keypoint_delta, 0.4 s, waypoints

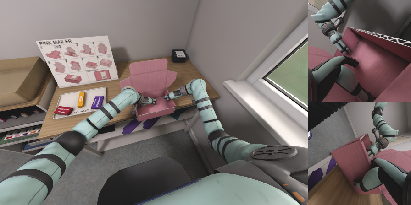R 115 540 426, -24 92 32, -95 -16 -26, 4, tips 12 31 103, 18 47 104, 3 49 104. L -27 559 386, -7 97 24, -95 1 -32, 81, tips 13 14 101, 18 -93 102, 3 -94 103. Base. Camera 1369, 3 80 59, 100 -3 0

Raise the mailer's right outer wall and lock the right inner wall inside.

R515518505466495489476491492t500505498i500498499m501496498 L499511501501499499493501497t504491502i502510503m501500500 B500500500
